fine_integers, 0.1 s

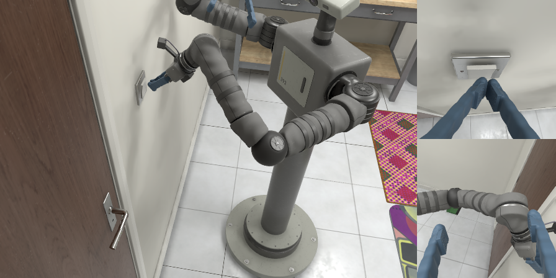R 348 -59 1432, 48 80 -36, 86 -34 38, 124. L 592 -118 1208, 49 -52 -70, -73 -68 -1, 0. Camera 879 833 1936, -33 -63 -71, -90 44 3
34805,-5914,143216,-17546,-15585,-15271,12400,59154,-11840,120764,24252,-10630,10168,0

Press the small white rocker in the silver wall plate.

34816,-5906,143211,-17547,-15583,-15269,12400,60005,-12366,120764,24248,-10628,10165,0
